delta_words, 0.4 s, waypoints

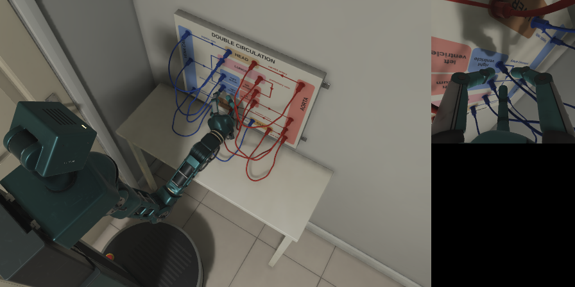R 1 1024 784, 0 -5 100, -100 -7 0, 35, tips 0 -26 153, 22 13 153, -22 13 152. Base. Camera 1262, -2 87 50, 100 2 0

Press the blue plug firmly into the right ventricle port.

R left 2 away 15 tipnear 1 close 11t500506500i495497500m504498500 B500500501
